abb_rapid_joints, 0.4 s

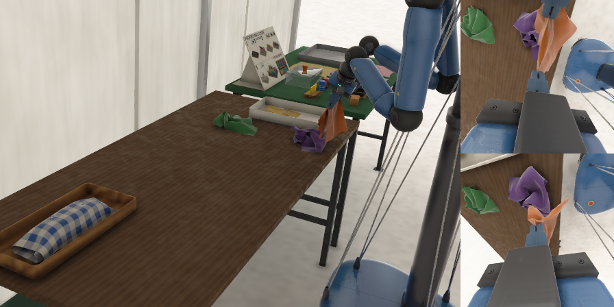R joints -9 -25 139 5 -93 101, 341 -154 1016, 34 14 -93, -94 2 -34, 2. L joints -45 -10 127 -2 -93 -50, 345 -34 1017, 32 -27 -91, -94 2 -34, 2. Torso joints 808. Base. Camera -23 1934 1632, 33 -86 -40, -92 -39 7
T_ROB_R: MoveAbsJ [-9.4,-24.5,138.8,4.5,-93.3,100.5], vmax, fine, tool0;
T_ROB_R: g_MoveTo 1.7;
T_ROB_L: MoveAbsJ [-44.6,-10.3,127.3,-2.0,-92.5,-50.0], vmax, fine, tool0;
T_ROB_L: g_MoveTo 2.0;
Set_torso [808.1];
Set_base [0.0,0.0,0.0];

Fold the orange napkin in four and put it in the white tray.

T_ROB_R: MoveAbsJ [-9.2,-24.5,138.8,4.6,-93.3,100.4], vmax, fine, tool0;
T_ROB_R: g_MoveTo 0.0;
T_ROB_L: MoveAbsJ [-44.7,-10.2,127.3,-2.1,-92.7,-50.0], vmax, fine, tool0;
T_ROB_L: g_MoveTo 0.3;
Set_base [-3.6,-86.5,0.0];
